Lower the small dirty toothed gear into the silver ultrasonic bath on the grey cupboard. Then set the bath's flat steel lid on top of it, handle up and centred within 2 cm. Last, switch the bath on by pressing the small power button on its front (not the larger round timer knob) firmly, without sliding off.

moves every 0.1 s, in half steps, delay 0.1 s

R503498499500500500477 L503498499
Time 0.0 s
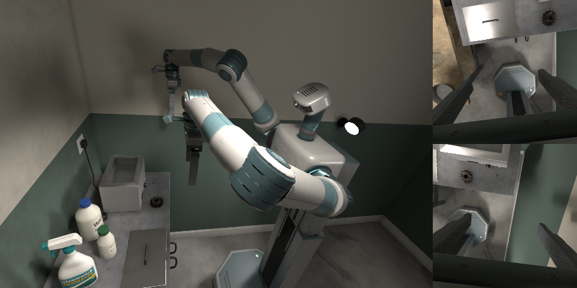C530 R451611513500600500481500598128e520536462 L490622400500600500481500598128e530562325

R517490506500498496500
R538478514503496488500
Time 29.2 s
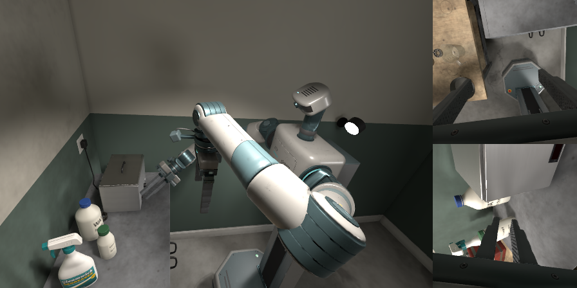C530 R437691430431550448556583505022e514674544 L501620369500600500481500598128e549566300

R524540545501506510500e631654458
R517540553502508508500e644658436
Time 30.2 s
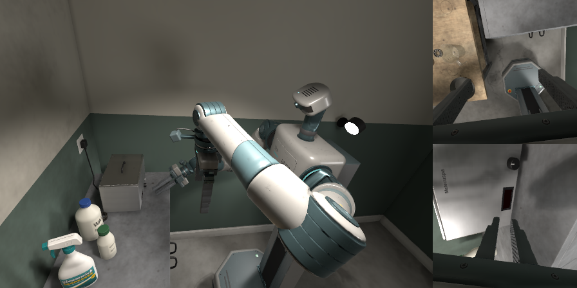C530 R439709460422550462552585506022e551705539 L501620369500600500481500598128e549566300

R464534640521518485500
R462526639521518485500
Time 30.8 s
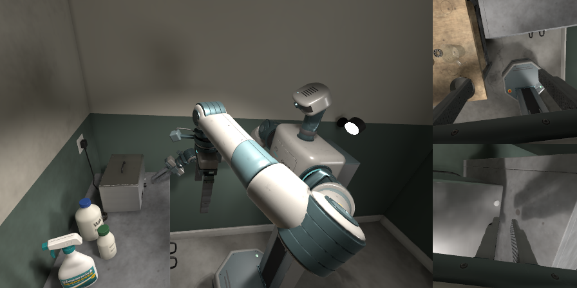C530 R430717493425564483563577512022e547695552 L501620369500600500481500598128e549566300

hold
hold
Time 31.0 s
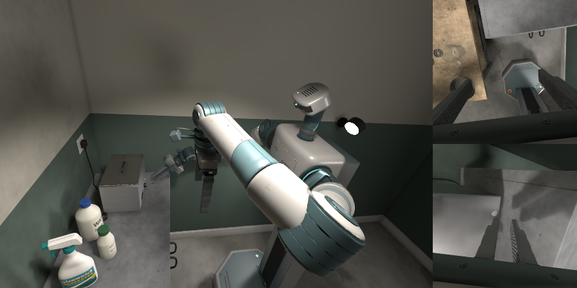C530 R429717496426566485564576513022e547694553 L501620369500600500481500598128e549566300

R502498501
hold
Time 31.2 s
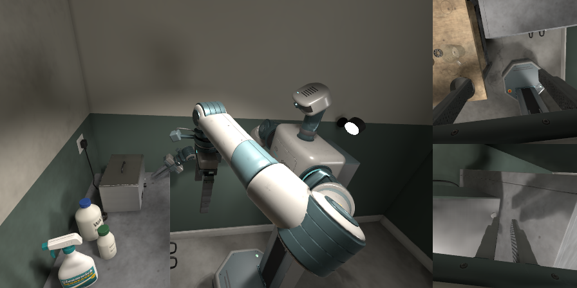C530 R429717496426566485564575513022e546694553 L501620369500600500481500598128e549566300

hold
hold
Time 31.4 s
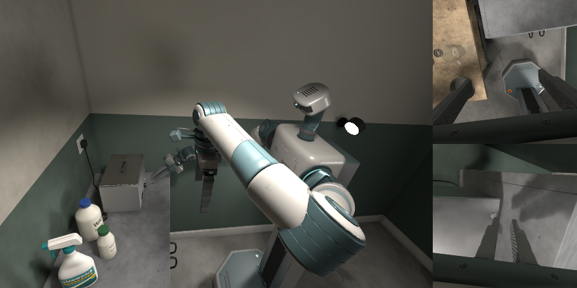C530 R429717496426566486564575513022e546694553 L501620369500600500481500598128e549566300

R501498498
hold
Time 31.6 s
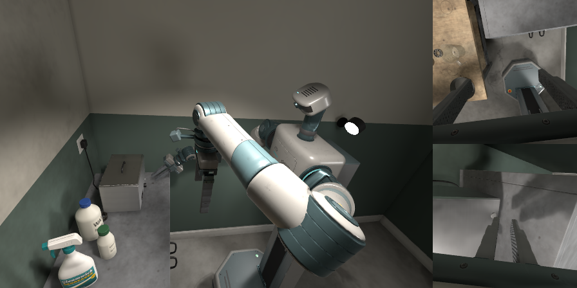C530 R429717496426566486564575513022e546694553 L501620369500600500481500598128e549566300

hold
R488506497500500500478
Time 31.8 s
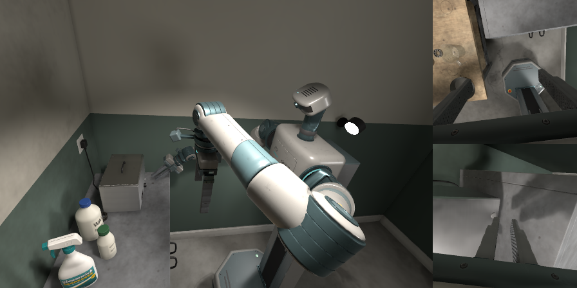C530 R429717496426566486564575513022e546694553 L501620369500600500481500598128e549566300

R475514494
R465520493
